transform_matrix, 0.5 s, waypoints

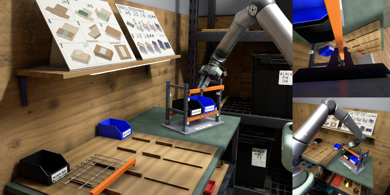R 526 -211 1071, 31 53 -79, -87 50 0, 13. Base. Camera 176 1080 1319, 45 -86 -22, -89 -46 0
matrix: -0.391 -0.868 0.306 0.526 -0.686 0.496 0.533 -0.211 -0.614 -0.001 -0.789 1.071; gripper: 0.013
base: 0.000 0.000 0.000

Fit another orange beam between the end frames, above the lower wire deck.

matrix: -0.365 -0.886 0.285 0.537 -0.699 0.463 0.545 -0.210 -0.615 -0.001 -0.789 1.067; gripper: 0.000
